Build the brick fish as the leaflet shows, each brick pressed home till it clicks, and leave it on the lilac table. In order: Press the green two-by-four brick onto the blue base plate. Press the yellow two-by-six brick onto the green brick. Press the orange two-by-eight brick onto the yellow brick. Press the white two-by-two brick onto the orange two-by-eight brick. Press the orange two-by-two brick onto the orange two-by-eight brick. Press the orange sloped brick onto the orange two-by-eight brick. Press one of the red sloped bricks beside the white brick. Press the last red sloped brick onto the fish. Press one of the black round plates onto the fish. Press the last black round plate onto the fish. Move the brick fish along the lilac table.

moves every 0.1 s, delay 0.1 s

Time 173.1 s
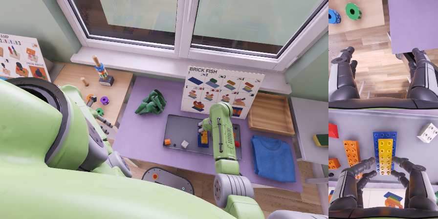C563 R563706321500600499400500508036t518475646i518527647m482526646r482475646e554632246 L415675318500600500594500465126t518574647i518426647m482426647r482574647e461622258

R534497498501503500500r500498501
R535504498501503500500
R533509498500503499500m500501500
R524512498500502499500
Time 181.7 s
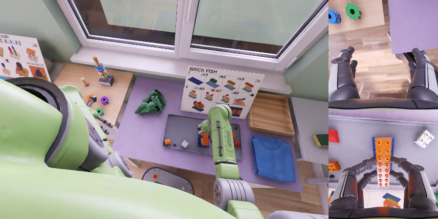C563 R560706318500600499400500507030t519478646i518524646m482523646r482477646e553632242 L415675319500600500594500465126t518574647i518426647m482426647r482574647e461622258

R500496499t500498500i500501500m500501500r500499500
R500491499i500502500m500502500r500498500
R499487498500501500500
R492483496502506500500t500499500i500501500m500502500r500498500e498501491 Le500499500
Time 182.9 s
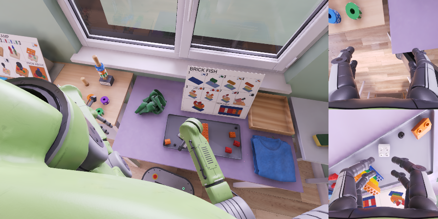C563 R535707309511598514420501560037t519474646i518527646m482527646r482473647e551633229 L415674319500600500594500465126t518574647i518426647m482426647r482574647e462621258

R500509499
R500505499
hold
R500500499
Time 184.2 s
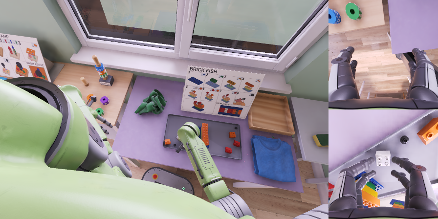C563 R534717309511598514421500561037t519474646i518527646m482527646r482473647e551635230 L415675319500600500594500465126t518574647i518426647m482426647r482574647e461621258

hold
R500500499
hold
Rt500501500i500498500m500498500r500503500
Rt500507500i500492500m500492500r500505500
Rt500509500i500490500m500490500
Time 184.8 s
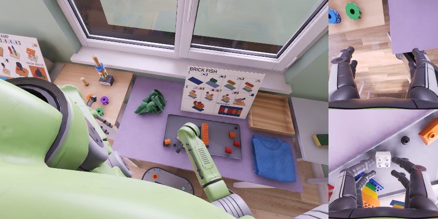C563 R534717309511598514421500561037t519474646i518527646m482527646r482474647e551635230 L415675319500600500594500465126t518574647i518426647m482426647r482574647e461621258

Rt500503500i500496500m500496500r500505500
Rt500498500i500501500m500496500r500505500
Rr500505500
R500500500t500514496i500480493m500483494r500517494
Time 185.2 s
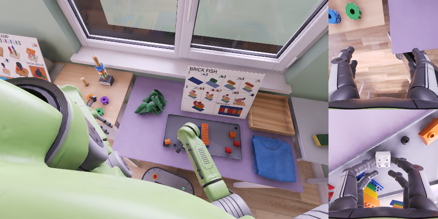C563 R534717309511598514421500561030t519477646i518523647m482519646r482480647e551635230 L415675319500600500594500465126t518574647i518426647m482426647r482574647e461621258

Rt500527489i500462482m500467482r500532483
Rt500536481i500452469m500458470r500541471
R500499499t500533482i500454471m500471479r500529480
R500497499t500532484i500456474m500473483r500526483
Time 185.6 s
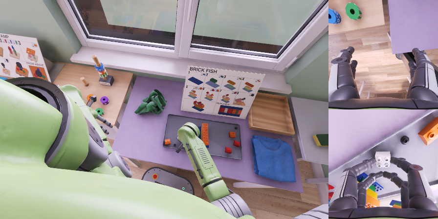C563 R534717309511598514421500561025t519480646i518520646m482504640r482495641e551635230 L415675319500600500594500465126t518574647i518426647m482426647r482574647e461621258

R501494499t500530485i500458476m500475485r500525485
R501489499t500530486i500458477m500476486r500524486
R502481500500499500500t500529486i500459478m500477486r500523486
R506474501500497500500t500528487i500461479m500478487r500522487
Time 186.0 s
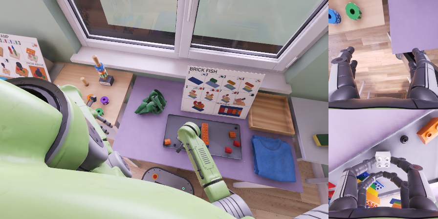C563 R534713309511598514420500561025t519480646i518521646m482504641r482494641e551634229 L415675319500600500594500465126t518574647i518426647m482426647r482574647e461621258

R514470504500492500500t500526488i500462480m500480488r500521488
R523469507499487500500t499526489i500463481r500520489
R531474509499482500500t499525489i500463482m500481489r500519489
R536481511500478500500i500464482
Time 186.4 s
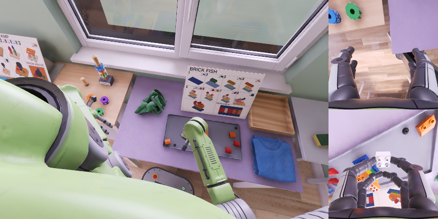C563 R541701312508599515412500548025t518480646i518521646m482504641r482494642e552632227 L415675319500600500594500465126t518574647i518426647m482426647r482574647e462621258

R539488511500477500500i500465483m500482490r500518490
R538493511500478499500t501524490m500483490
R529499509500482499500
R518503506500488499500i500466484m500483491r500517491
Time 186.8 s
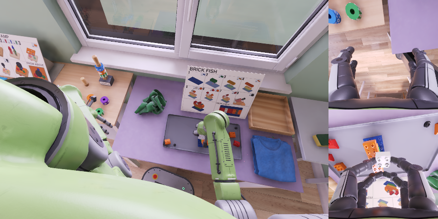C563 R557696317502599517401499517025t518480646i518521646m482504641r482494642e552632230 L415674319500600500594500465126t518574647i518426647m482426647r482574647e461621258

R509506502m500484491
R502506500t499523490r500516491
R500504499501500500500i500467484
R500502499
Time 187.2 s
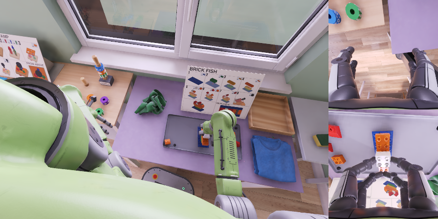C563 R560699318501599516400500510025t519480646i518521646m482504641r482494642e552633231 L415675319500600500594500465126t518574647i518426647m482426647r482574647e461621258

Rt500522491i500468485m500485492r500515492
hold
hold
R500500498500500499500
R500501497500501498500
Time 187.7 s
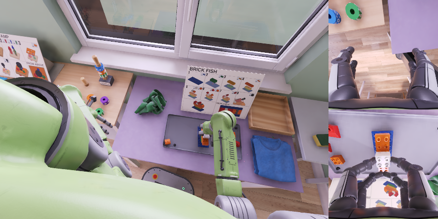C563 R560699318501598517400500510025t518480646i518521646m482504641r482494642e552633230 L415675319500600500594500465126t518574647i518426647m482426647r482574647e461621258

R500502498500501499500
R500502499
R500502499
R500502499
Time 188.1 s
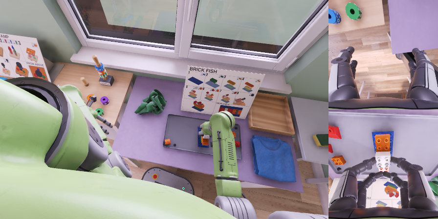C563 R560700318503598517401501511025t518480646i518521646m482504641r482494642e552633230 L415675319500600500594500465126t518574647i518426647m482426647r482574647e461621258

hold
hold
R500503499
R500506499
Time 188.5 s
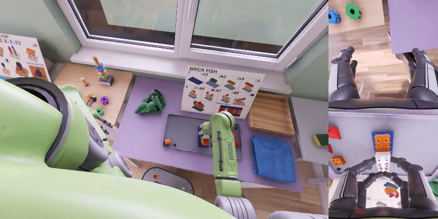C563 R560700318503598517401501511025t518480646i518521646m482504641r482494642e552633230 L415675319500600500594500465126t518574647i518426647m482426647r482574647e461621258

R500507499
R500508499499500500500
R500507499499500498500
R499507499
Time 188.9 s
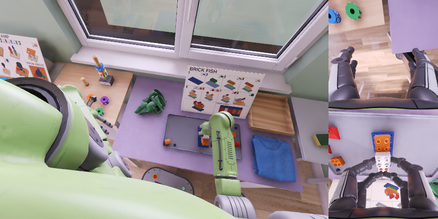C563 R560702318504599516401502510025t518480646i518521646m482504641r482494642e552633232 L415675319500600500594500465126t518574647i518426647m482426647r482574647e462621259

R500507499498500502500
R502507500497500506500t500524490i499468486m500484491r500517491
R502507498502500505500t500525489i499467485m500483490r500518490
R501506497507500501500i499466484m500482490
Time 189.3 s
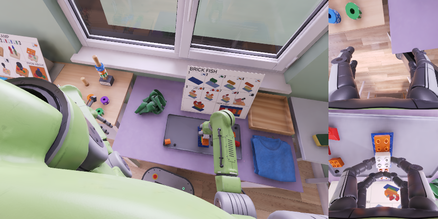C563 R560702318500599514401499510025t518480646i518521646m482504641r482494642e553633234 L415675319500600500594500465126t518574647i518426647m482426647r482574647e462621259

R499506497504500495500
R498506499498500492500i500464483
R499505499497500497500t501525489m500481489r500519489
R501502499499500503500
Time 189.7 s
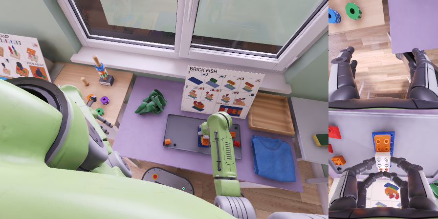C563 R560702318506598516401504510025t518479646i518520645m482504641r482494642e552633232 L415675319500600500594500465126t518574647i518426647m482426647r482574647e462621259

R501501498500500504500
R501500498
hold
hold
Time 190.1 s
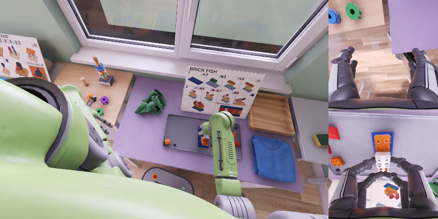C563 R560701318502599516401501510025t519480646i518520646m482504641r482494642e552633231 L415674319500600500594500465126t518574647i518426647m482426647r482574647e461621258

hold
Ri500465484m500482490r500518490
Rt500519493i500473489m500487493r500514493
R500500499t500507498i500490497m500495498r500505498
R500499499t500499500i500500501m500501500r500499500
Rt500499500i500501500r500499500
R500499500t500499500i500501500m500501500r500499500
R500498500t500498500i500502500m500502500r500498500
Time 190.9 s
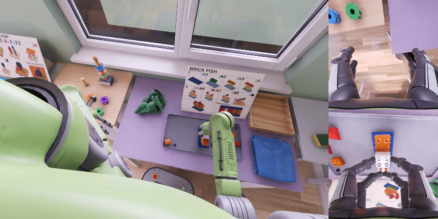C563 R560701317502599516401501510029t519477646i518522647m482506642r482492642e552633231 L415674319500600500594500465126t518574647i518426647m482426647r482574647e461621258

R500496499t500495500i500505500m500508501r500492501
R500491499t500494500i500506500m500516503r500486503
R502487500t500496500i500504500m500516504r500486503
R512483501t499500500i500501500m500513503r500489503
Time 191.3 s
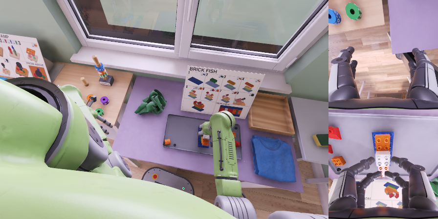C563 R560698318503599516401501510040t519472647i518527647m482516644r482483644e552632230 L415674319500600500594500465126t518574647i518426647m482426647r482574647e461621258

R525482502500499500500t500502500i500499500
R537488504m500504501r500496501
R545495505500498500500t500501500
R548503505500498500500
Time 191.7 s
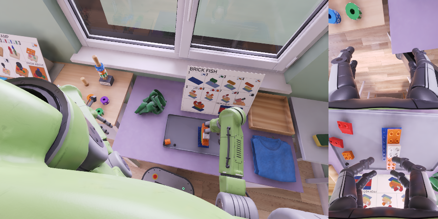C563 R570693319502599517400501510039t519473647i518527647m482525646r482475646e553632233 L415675319500600500594500465126t518574647i518426647m482426647r482574647e462621258

R549508506m500501500
R547513505500498499500
R544517504
R539522504501499499500
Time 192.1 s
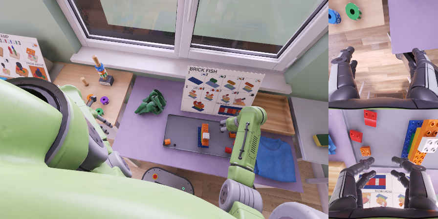C563 R590696322501599516400500506038t518473647i518527647m482527647r482474647e558632241 L415674319500600500594500465126t518574647i518426647m482426647r482574647e461621258

R531525503501499500500
R520523501
R510519500
R503513500
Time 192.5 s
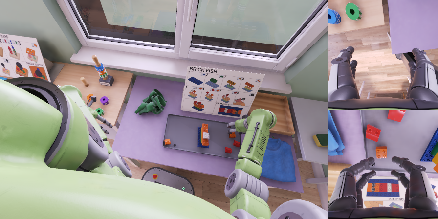C563 R604706323500599517400499505038t518473647i518527647m482527647r482474647e564633247 L415674318500600500594500465126t518574647i518426647m482426647r482574647e461621258

R500508499
R499504500
hold
R499501499
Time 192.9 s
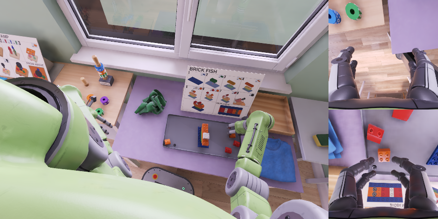C563 R605710323500599517400500505038t518473647i518527647m482527647r482474647e565633248 L415674318500600500594500465126t518574647i518426647m482426647r482574647e461621258

hold
hold
hold
R499500501
R498501503
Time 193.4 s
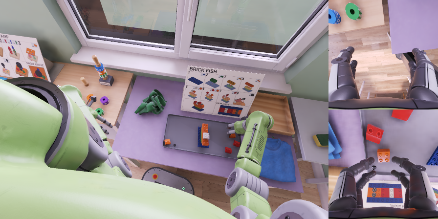C563 R605711323501599517400500505038t518473647i518527647m482527647r482474647e565633248 L415674318500600500594500465126t518574647i518426647m482426647r482574647e461621258

R498503502
R500506500
R501509499
R500511499
